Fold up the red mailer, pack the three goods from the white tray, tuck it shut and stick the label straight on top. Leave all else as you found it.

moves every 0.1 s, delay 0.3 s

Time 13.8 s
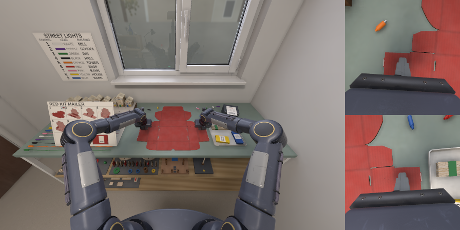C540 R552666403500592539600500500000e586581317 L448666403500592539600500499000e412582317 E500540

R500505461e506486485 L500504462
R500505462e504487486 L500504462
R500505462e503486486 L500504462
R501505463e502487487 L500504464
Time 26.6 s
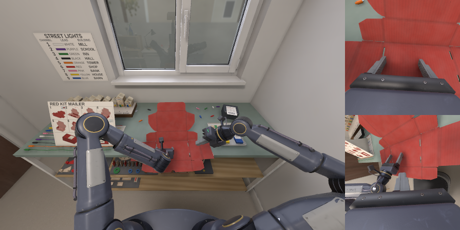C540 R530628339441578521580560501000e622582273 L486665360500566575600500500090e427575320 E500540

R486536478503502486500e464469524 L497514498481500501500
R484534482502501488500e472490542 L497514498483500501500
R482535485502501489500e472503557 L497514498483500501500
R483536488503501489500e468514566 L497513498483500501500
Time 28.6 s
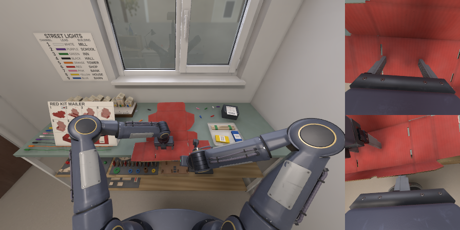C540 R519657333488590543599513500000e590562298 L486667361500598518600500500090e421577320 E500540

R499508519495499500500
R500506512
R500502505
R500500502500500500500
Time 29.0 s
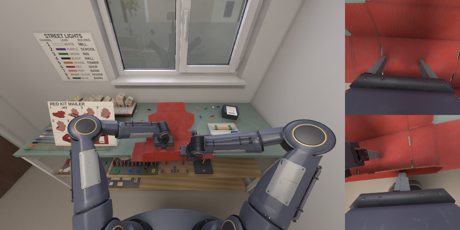C540 R519657342488593534599513499000e592567303 L486667361500598518600500500090e421577320 E500540

hold
hold
R504494486506499500500
R510490470511498500500
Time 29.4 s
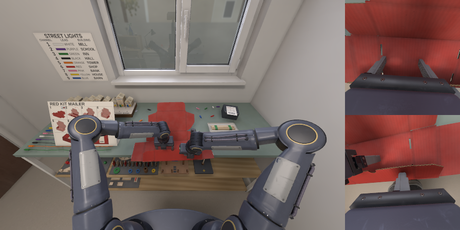C540 R519659346487594531599513500000e592569305 L486667361500598518600500500090e421577320 E500540

R518495463511499500500e509476464
R524503466508500500500e511484468
R524508477500500498500e508490478
R523509488492500495500e505495487
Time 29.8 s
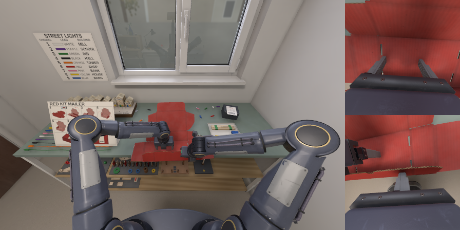C540 R520658342487593535599513502000e593564298 L486667360500598518600500500090e421577319 E500540

R521509495487499493500
R520508496485499493500
R520507496485499493500
R519505500487499494500
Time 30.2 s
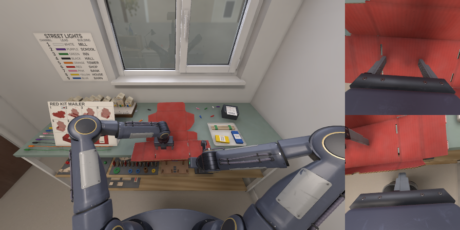C540 R531660330490592539599510503000e596559288 L486667361500598518600500500090e421577320 E500540

R512498515492499498500
R503490531497500502500
R494485536501500504500e504510510
R485485533504500505500e501509512
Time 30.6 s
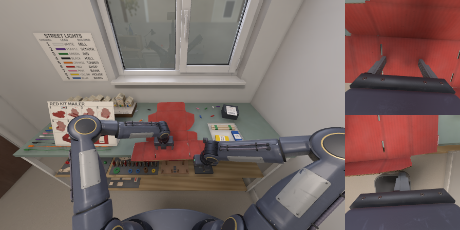C540 R540663329499598518600501503000e599562289 L486667361500598518600500500090e421577319 E500540

R479487524505501506500e497506511
R474489516505501507500e496504509
R472494509503500507500e495506511
R471498504501500507500e494507513
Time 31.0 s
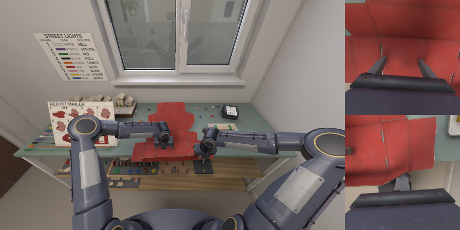C540 R539658343493598517600506504000e600566293 L486667360500598518600500500090e421577319 E500540

R470502498500500506500e493506514
R471506492500500505500e491505514
R476509487e491504512
R481509485499499501500e491503511
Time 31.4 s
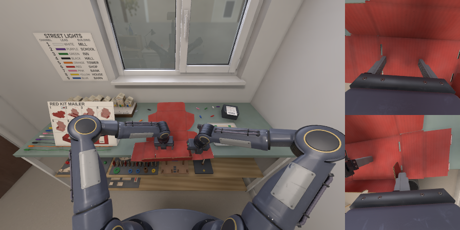C540 R527656348484596521599516503000e598568298 L486667361500598518600500500090e421577319 E500540

R487508485
R493506490500500501500
R498497511504502504500
R503487534507502508500
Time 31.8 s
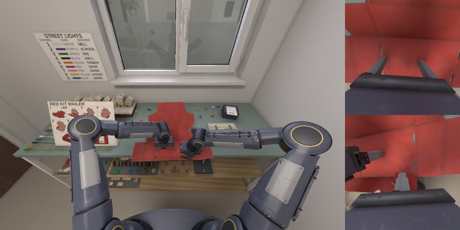C540 R517659343479596521598520504000e594570303 L486667360500598518600500500090e421577319 E500540

R508482543503500509500e519515496
R513483541496499508500e520525503
R518485539492498506500e518530507
R522488537491497505500
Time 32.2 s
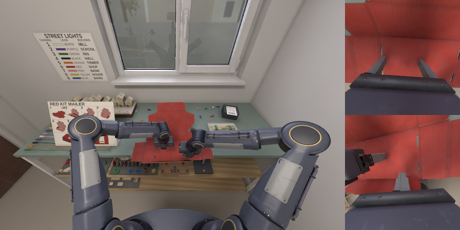C540 R516658348474593526597526503000e595570303 L486667360500598518600500500090e421577320 E500540

R525492535492496505500
R528494536493497504500
R527497535493497503500
R525499535493497503500
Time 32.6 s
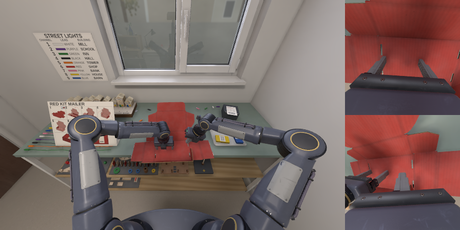C540 R523651365464592516593536503000e602581305 L486667360500598518600500500090e421577319 E500540

R520506538494497502500e483528525
R514514538496498501500
R507529526497499501500
R503537510
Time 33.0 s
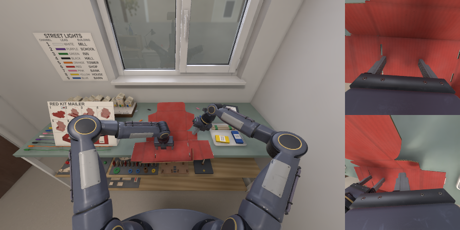C540 R535650381458591503591542503000e601592312 L486667360500598518600500500090e421577319 E500540

R502522493
R502501479
R500489473503502499500e524488479
R496489471506503499500e525486476
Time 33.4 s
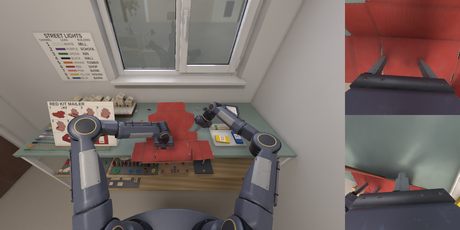C540 R540661392456590497590544503000e594603320 L486667360500598518600500500090e421577319 E500540

R490489473508503497500e518477476
R485489476510504495500
R480490480511504492500
R477491483511504490500
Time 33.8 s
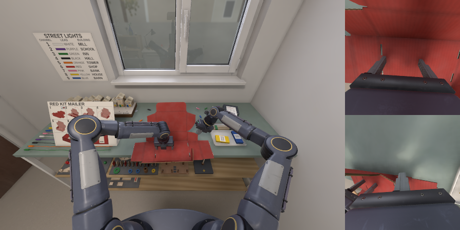C540 R540660383457590501590543503000e603599312 L486667360500598518600500500090e421577319 E500540

R473494489512504491500
R470499493513504494500e480475502
R469504499511503497500e480488510
R469509504507502499500e479499516
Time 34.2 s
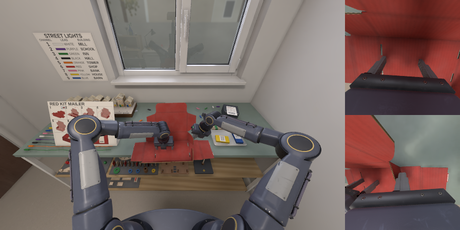C540 R532655373468593520595532504000e603584306 L486667360500598518600500500090e421577319 E500540

R475512509
R481513512
R488511512
R493507507
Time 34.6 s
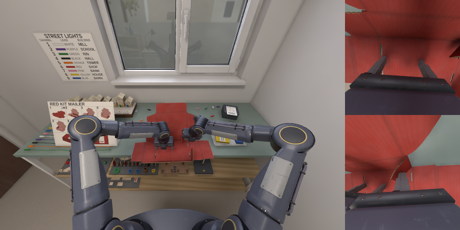C540 R521656372475590535597525503000e594577309 L486667360500598518600500500090e421577319 E500540

R498499491499499500500
R501492473496499500500
R503495464494498499500e508491489
R503503464493498498500e507496493
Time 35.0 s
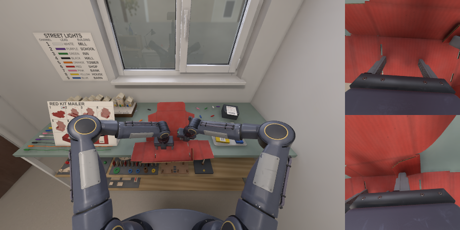C540 R514661377475590536597526503000e589581315 L486667360500598518600500500090e421577319 E500540

R502505477495499498500
hold
R499500498
hold
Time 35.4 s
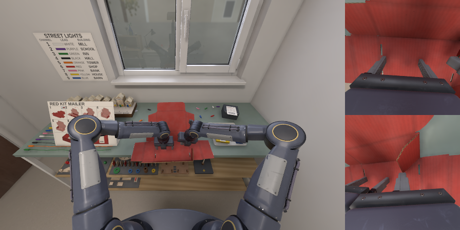C540 R514660366475592530597525504000e592577311 L486667360500598518600500500090e421577319 E500540

hold
R500499500
R500499500500500500540 L497507497499500501460
R500500500500500500540 L498499497499500501460
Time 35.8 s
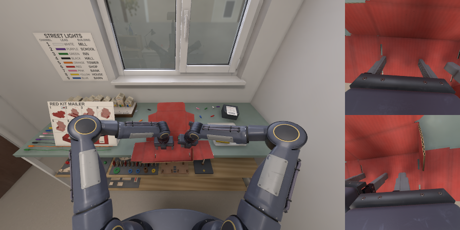C540 R515661362476593527597524503000e592577311 L486667360500598518600500500090e421577319 E500540

R498502500499500496540 L493487493500500500460
R495506501497499488540 L486471487502498500500
R492510501496499484540 L480464479502497500460
R492514500496499484529 L477470472501498500460
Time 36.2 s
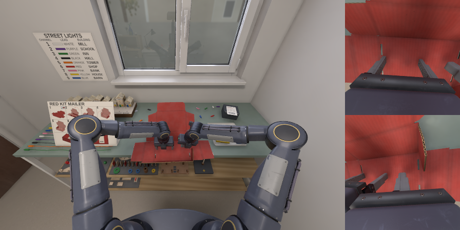C540 R515661362476593527597524503002e592577310 L486667360499598518600500500089e421577319 E500540

R495514500498500488500 L476479467499499500460e478479467
R498511500 L476486462498499500460e478482466
R500510499500500499500 L475489459498500500460e480481462
L475491460498500500469e484480459
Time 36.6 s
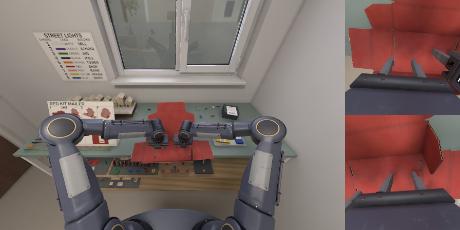C540 R513665362492597522600507504052e580578318 L479655353499598520600500503050e415565307 E500540

L474491459497500500500
L475491459
L481494468498500500500
L491497484
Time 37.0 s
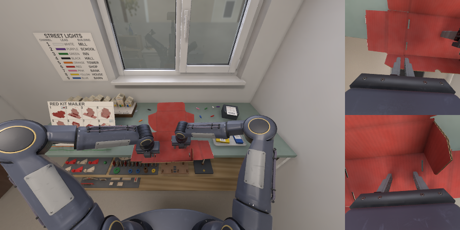C540 R512667363499598521600500504059e577578320 L467649336499598518600501504009e407557291 E500540

hold
L500500500
hold
hold
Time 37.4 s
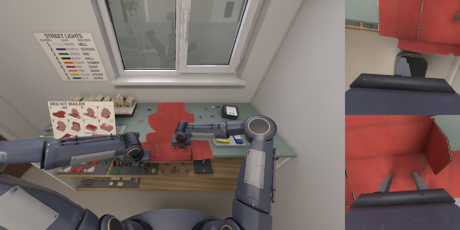C540 R512667363499598521600500504059e577578320 L459646323499599516600501504000e406549274 E500540

hold
hold
hold
L500499501
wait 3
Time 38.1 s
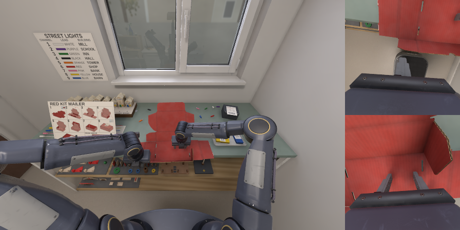C540 R512667363499598521600500504059e577578320 L459646323499599516600501504000e406549274 E500540

L500517501
L500535503e492519533
L500542503e493524539
L499537505
L498516518500500498500
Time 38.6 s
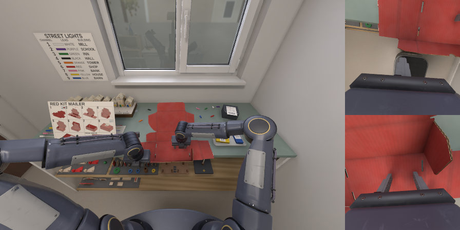C540 R512667363499598521600500504059e577578320 L459649324499599516600501504000e405551277 E500540

L498493532501500496500
L503482535503499495500
L512482532504499495500
L519485524505500495500e501505508
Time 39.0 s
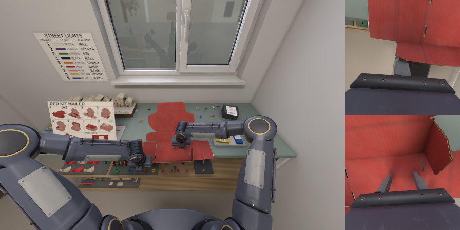C540 R512667363499598521600500504059e577578320 L459663328500599515600499504000e402559290 E500540

L524488518505500494500
L527493512504500493500
L529497506502500493500
L529502500501500494500
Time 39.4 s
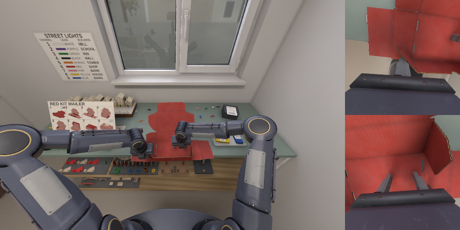C540 R512667363499598521600500504059e577578320 L462657340506598519600493505000e402561292 E500540

L528506495500500495500
L525510490499500496500e508507515
L520511487499500498500e508506514
L513510487
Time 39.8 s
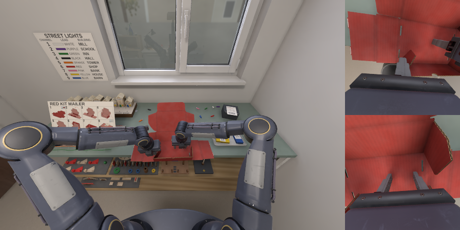C540 R512667363500598521600500504059e577578320 L475655344516596523598483504000e405563297 E500540

L508507491
L500497512504499496500
L494487534508498493500
L487482542504499492500e479511493
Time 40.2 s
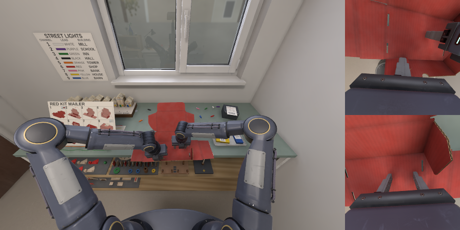C540 R512667363499598521600500504059e577578320 L483659340519596522598479504000e409565303 E500540

L483482541498501492500e474523499
L479485538493503493500
L475487537491504493500
L472492533492503494500
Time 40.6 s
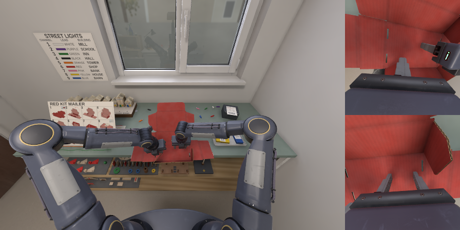C540 R512667363499598521600500504059e577578320 L481656351526592528596471504000e404567301 E500540

L469495533493503495500
L468497533493503496500
L470499533494503497500e500528516
L476506536494503497500
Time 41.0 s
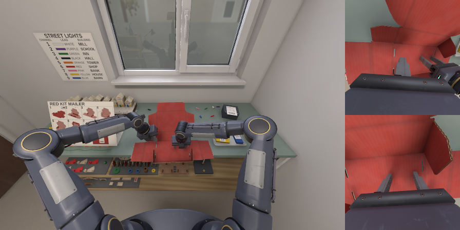C540 R512667363499598521600500504059e577578320 L471650366537592516593462504000e395579303 E500540

L483516537495503498500
L491529526
L496537510499500500500
L499521493
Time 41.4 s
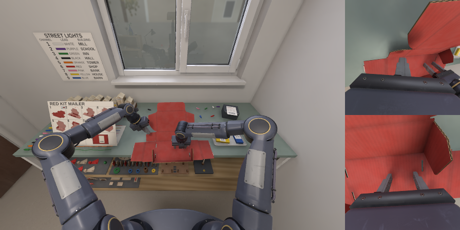C540 R512666363500598521600500504059e577578320 L458650381543590505590457504000e396591310 E500540

L500502480e486495487
L502490473504499501500e480487479
L505489472506498501500e482480476
L511489474507496503500e489474478
